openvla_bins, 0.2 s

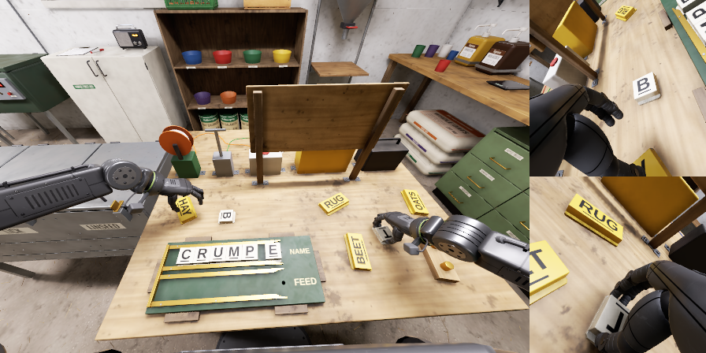R 368 176 549, 0 69 73, -16 -72 68, 38, tips 13 14 104, 20 65 105, 6 65 105, -8 34 53, -18 33 47. L -240 90 558, 0 69 73, -89 34 -31, 56, tips 13 -5 105, 20 -74 106, 5 -74 105, -8 -34 55, -18 -33 50. Base. Camera 539, 0 -69 -72

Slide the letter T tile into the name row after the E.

125 113 111 128 123 123 73 128 128 128 128 128 128 128 128 128 128 128 127 127 128 127 116 130 138 128 125 124 180 128 128 128 128 128 128 128 128 128 128 128 128 128 128 128 128 128 128
